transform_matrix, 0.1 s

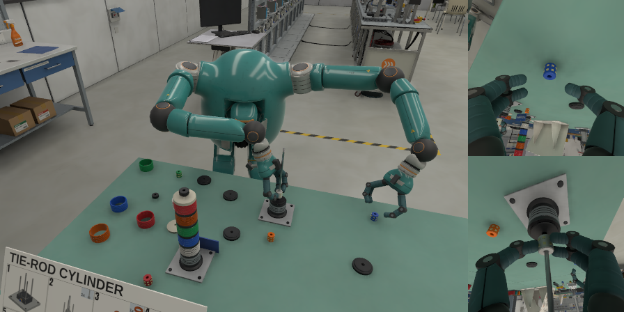R 517 111 81, 17 39 -91, -86 50 5, 14, tips 0 -18 130, 12 13 131, -12 15 130. L 540 436 45, 18 -47 -86, 86 50 -9, 55, tips 0 37 134, 12 -36 135, -12 -35 135. Base. Camera 1316 -42 746, -84 0 -54, 0 100 1
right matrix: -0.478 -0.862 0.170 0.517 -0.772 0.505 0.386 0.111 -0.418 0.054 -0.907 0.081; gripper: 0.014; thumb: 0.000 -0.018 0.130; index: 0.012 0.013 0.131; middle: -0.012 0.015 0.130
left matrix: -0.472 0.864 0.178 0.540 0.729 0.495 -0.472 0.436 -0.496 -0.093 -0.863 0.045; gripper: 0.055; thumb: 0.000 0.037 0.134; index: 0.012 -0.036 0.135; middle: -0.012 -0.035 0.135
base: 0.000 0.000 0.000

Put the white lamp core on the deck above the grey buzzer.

right matrix: -0.478 -0.862 0.170 0.517 -0.776 0.505 0.379 0.111 -0.412 0.049 -0.910 0.071; gripper: 0.000; thumb: 0.000 -0.012 0.126; index: 0.012 0.008 0.129; middle: -0.012 0.010 0.128
left matrix: -0.472 0.864 0.178 0.539 0.729 0.495 -0.472 0.436 -0.496 -0.093 -0.863 0.045; index: 0.012 -0.035 0.135
